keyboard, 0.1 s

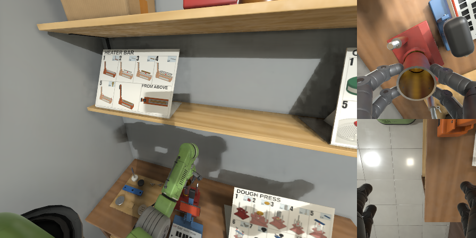R 610 643 -99, 0 100 0, 29 0 96, 126, tips 18 -74 147, 18 74 147, -18 74 147, -18 -74 147. L 49 674 427, 0 100 0, -71 0 -71, 38, tips 19 27 146, 18 -27 146, -18 -27 146, -18 27 146. Base. Camera 876, 0 49 87, 100 0 0

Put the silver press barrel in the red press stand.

L> d1 f3 x15
